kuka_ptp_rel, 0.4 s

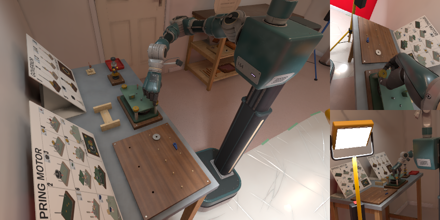R joints 45 66 -59 122 76 -54 -11, 429 -138 98, 0 -1 -100, 50 87 -1, 12, tips 16 28 124, 16 65 126, 7 45 63, -10 43 55, -22 42 50. Torso joints 769. Base. Camera 659 470 671, -31 -65 -70, -93 36 7

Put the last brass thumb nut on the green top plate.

PTP_REL {A1 -9.76, A2 -5.95, A3 6.79, A4 10.01, A5 -35.09, A6 -18.63, A7 52.13}
GRIP(0.0)
